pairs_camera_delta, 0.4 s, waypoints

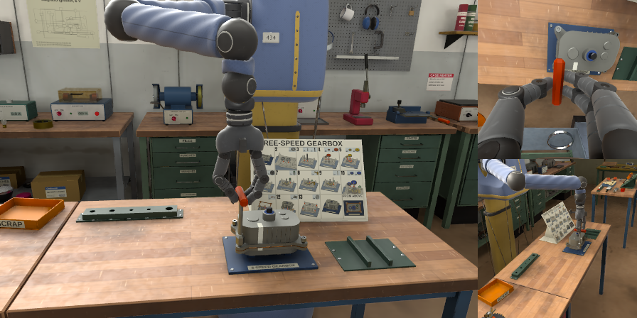R 6 87 874, 2 95 31, 99 -7 14, 12, tips 0 -17 176, 15 17 177, -15 17 178. Base. Camera 552, 2 -95 -31

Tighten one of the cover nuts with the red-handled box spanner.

position x=+1 y=+0 z=-1 rotation rx=-0.6 ry=+42.1 rz=+13.3 grip=-12 thumb thumb_x=+0 thumb_y=+25 thumb_z=-12 index index_x=+0 index_y=-19 index_z=-8 middle middle_x=+0 middle_y=-21 middle_z=-9 | base forward=+0 left=+0 turn_left=+0.0
